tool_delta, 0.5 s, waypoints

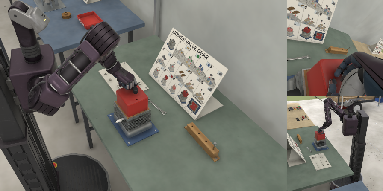R -64 872 931, 1 100 0, 96 -1 -28, 8, tips 14 25 90, 15 54 92, 5 36 62, -8 34 56, -18 33 50. Base. Camera 1080, 1 70 71, 100 -1 0

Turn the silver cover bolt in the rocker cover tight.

R499503502502500488497t501499500i501491500m500501501r500500499l500500500 B500500500
